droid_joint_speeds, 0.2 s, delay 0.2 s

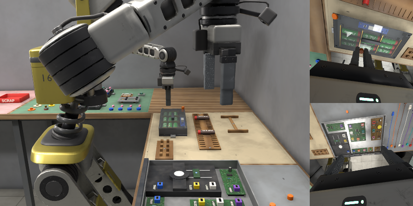R joints 141 81 -111 109 -72 115 -150, 330 -399 315, 0 0 -100, 0 -100 0, 110. L joints 81 81 -91 131 83 -84 43, 314 304 95, 0 0 -100, -13 -99 0, 13. Torso joints 375. Base. Camera 177 -937 449, 6 96 -27, 100 -7 -3

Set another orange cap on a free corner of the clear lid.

[0.00, 0.00, 0.00, 0.00, 0.00, 0.00, 0.00, 0.00, -0.09, 0.45, 0.03, -0.23, 0.06, 0.13, -0.69, 1.00, 0.000, 0.000, 0.000, 0.00]
